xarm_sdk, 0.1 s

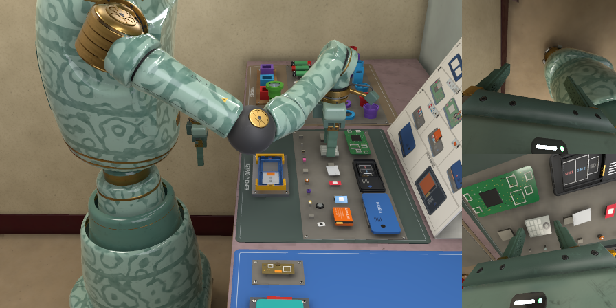R 530 -95 829, -1 0 -100, -4 -100 0, 59. L 169 309 570, -1 -1 -100, 1 -100 1, 110. Base. Camera 366 -1147 1433, -6 86 -51, 100 5 -4
right.set_servo_cartesian([530.1, -95.1, 829.2, 179.8, 0.6, -2.1])
right.set_gripper_position(455)
left.set_servo_cartesian([169.3, 308.9, 570.3, 179.6, 0.4, 0.7])
left.set_gripper_position(850)
base.move(0.0, 0.0, 0.0)

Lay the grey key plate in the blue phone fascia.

right.set_servo_cartesian([530.4, -95.1, 824.7, 179.8, 0.6, -2.1])
